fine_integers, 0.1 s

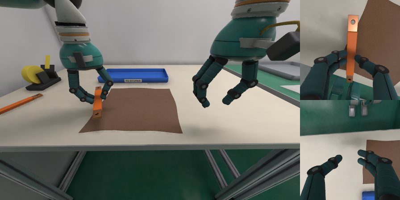R 391 -154 96, 1 0 -100, 0 100 0, 37, tips 0 -28 146, 12 27 147, -12 27 147. L 459 168 59, 1 2 -100, 37 -93 -1, 17, tips 0 19 145, 12 -14 146, -12 -14 146. Base. Head 0 34. Camera 195 0 225, 83 0 -56, 0 -100 0
39086,-15446,9606,25,31339,31,3735,0,-2788,14557,1151,2657,14659,-1152,2657,14659,45888,16835,5889,-30713,-5842,-194,1659,0,1930,14486,1151,-1442,14600,-1152,-1435,14623,0,0,0,9,5997

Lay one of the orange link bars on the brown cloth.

39100,-15444,9609,24,31340,37,3764,0,-2770,14525,1152,2653,14626,-1152,2653,14626,45443,15196,5877,-30196,-8121,-237,164,0,435,13905,1152,-264,14141,-1151,-333,14216,2,-1,-2,15,5991
